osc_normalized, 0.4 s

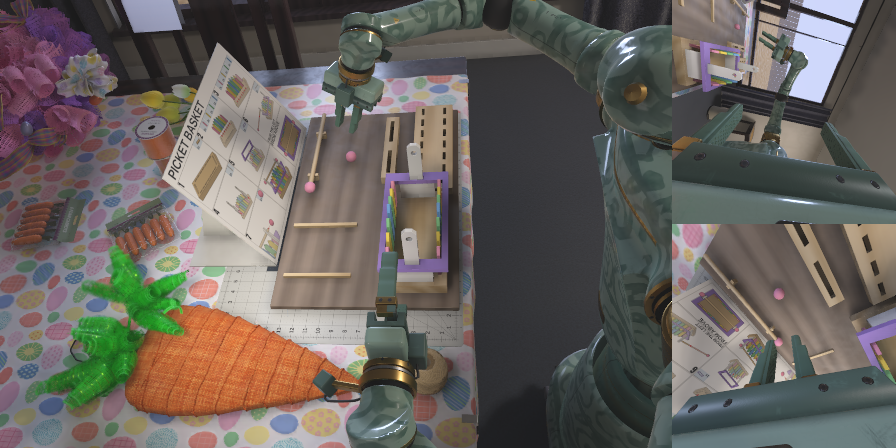R 625 -352 165, 28 0 -96, -88 39 -26, 22. L 484 159 304, 0 -100 0, 1 0 100, 110. Base. Camera 390 654 1011, 20 -64 -74, -98 -11 -16

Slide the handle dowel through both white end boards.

[0.382, -0.158, -0.303, -0.150, 0.006, 0.510, 0.60, 0.000, 0.000, 0.000, 0.000, 0.000, 0.000, -1.00, 0.000, 0.000, 0.000]
